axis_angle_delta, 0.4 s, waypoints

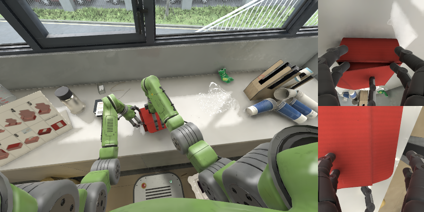R 469 -36 117, -25 -6 -97, -94 -23 26, 126, tips 18 -74 147, 18 74 147, -18 74 147, -18 -74 147. L 510 77 80, 11 -43 -89, 97 23 0, 86, tips 19 51 147, 18 -51 147, -18 -52 147, -18 48 147. Base. Head -7 56. Camera 97 -9 812, 55 -7 -83, -13 -99 0

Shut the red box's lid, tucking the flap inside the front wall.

right position: 0.2 0.0 -0.1; rotation: -0.17 0.98 -0.06 0.1; thumb: 0.0 -0.1 0.0; index: 0.0 0.0 0.0; middle: 0.0 -0.1 0.0; ring: 0.0 0.1 0.0
left position: -0.1 0.1 -1.6; rotation: 0.94 0.30 0.19 1.7; index: 0.0 0.0 0.0; middle: 0.0 0.4 0.2; ring: 0.0 1.5 -0.1
base: 0.0 0.0 0.0
